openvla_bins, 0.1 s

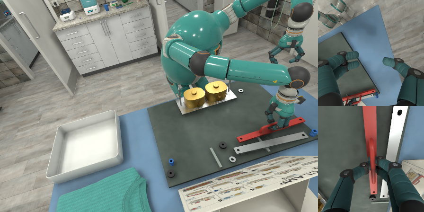R 462 78 704, 14 71 69, 24 65 -72, 0, tips 0 -1 142, 12 2 144, -12 2 144. L 619 -216 861, 17 70 69, 96 4 -28, 49, tips 0 34 131, 12 -33 132, -12 -33 132. Base. Camera 686, -18 -70 -70

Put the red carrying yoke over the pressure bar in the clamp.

114 114 125 128 128 128 0 128 128 129 128 128 128 128 128 128 128 128 128 128 128 128 101 128 128 128 128 128 128 128 128 128 128 128 128
